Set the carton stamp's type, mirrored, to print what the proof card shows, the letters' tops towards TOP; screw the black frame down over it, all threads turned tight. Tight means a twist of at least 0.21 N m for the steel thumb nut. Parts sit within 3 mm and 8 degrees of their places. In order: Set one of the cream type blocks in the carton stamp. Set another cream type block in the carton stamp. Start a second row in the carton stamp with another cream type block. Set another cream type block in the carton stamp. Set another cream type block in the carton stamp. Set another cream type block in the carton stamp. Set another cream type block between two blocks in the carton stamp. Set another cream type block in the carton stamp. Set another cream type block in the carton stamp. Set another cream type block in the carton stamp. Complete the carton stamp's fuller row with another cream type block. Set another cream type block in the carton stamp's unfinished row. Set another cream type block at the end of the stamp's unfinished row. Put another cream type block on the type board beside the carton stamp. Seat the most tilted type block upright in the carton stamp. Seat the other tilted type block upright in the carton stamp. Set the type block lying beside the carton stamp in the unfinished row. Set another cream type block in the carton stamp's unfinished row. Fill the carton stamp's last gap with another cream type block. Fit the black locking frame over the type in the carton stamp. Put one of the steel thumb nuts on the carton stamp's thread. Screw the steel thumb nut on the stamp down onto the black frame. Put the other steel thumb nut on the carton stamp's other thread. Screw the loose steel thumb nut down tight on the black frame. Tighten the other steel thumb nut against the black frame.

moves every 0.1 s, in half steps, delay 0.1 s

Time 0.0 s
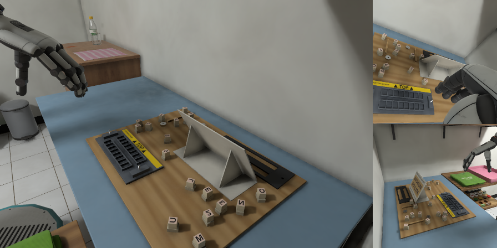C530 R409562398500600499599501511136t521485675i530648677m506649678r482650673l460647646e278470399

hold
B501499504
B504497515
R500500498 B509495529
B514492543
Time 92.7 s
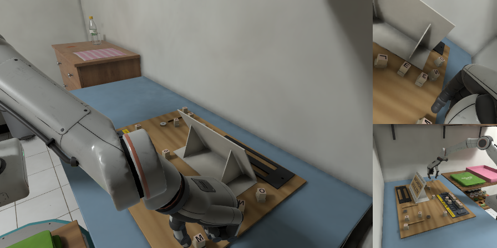C530 R512617325499600501586501550027t522533677i522600678m509562605r486557594l469556584e399522348

R499498502498500499500
R499498502
hold
hold
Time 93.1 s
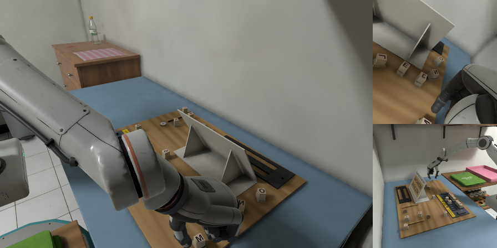C530 R512617325499600500586501550027t522533677i522600678m509562605r486557594l469556584e399521348

hold
R497496501
R497494501
hold
R497498501
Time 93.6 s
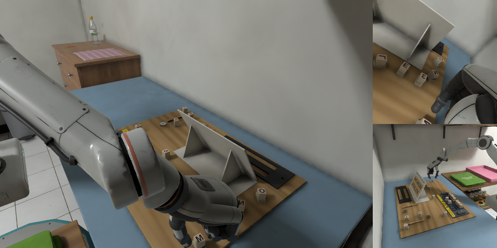C530 R512616326499600500586501550027t522533677i522600678m509562605r486557594l469556584e398521349

hold
hold
R497506501t500505500i500495500
R497516503
R497522503t500505500i500495500
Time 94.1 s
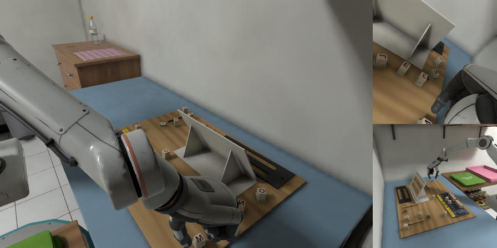C530 R512618326499600500586501550021t522536677i522596678m509562605r486557594l469556584e399521348

R497522501t500504500i500495500
R498518499t500504500i500495500
R497508501t500504500i500495500
R497500501t499504500i500494500
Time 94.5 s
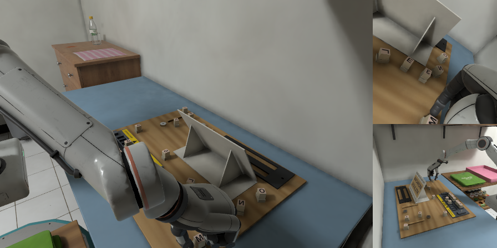C530 R512622326499600500586501550014t522541677i522591678m509562605r486557594l469556584e400523348

Rt499504500i500494500
Rt499504500i500494500
Rt500505500i500494500
Rt500505500i500494500
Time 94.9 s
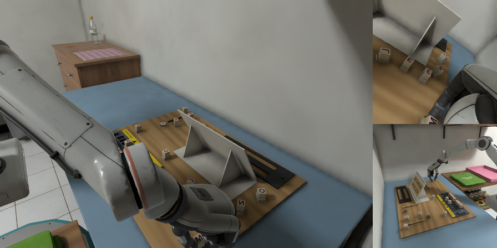C530 R512622326499600500586501550006t521546677i522584679m509562605r486557594l469556584e400523348

Rt500502499i500497499
R497494501t501506498i501493497m500500498r500500498l501500499
R497486501t501511497i502489496m500499495r500500496l501501496
R497466503500502500500t501513496i502488496
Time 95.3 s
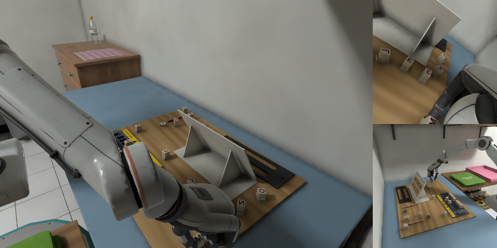C530 R512621326499600500586501550005t521546677i522582678m509562603r486557592l470556583e399522348

R491448512500506500500t501513496i502488496m500500495r500500496l501501496
R475442535500518500500m500500495r499500496l501501497
R461448560500532500500r499500496l500501497
R450466579498544499500m500500496r500501496l500500497
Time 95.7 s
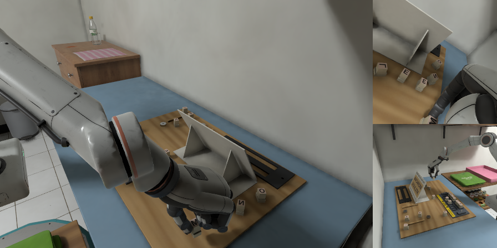C530 R507610333499600500593501538004t521547676i523582678m509562597r486557587l470558578e390511355

R445486586498548499500m500500496r500501496l500501497
R446496582500544500500
R456498569499538502500t502512497m500500496r500501496l500501497
R462500558499532502500
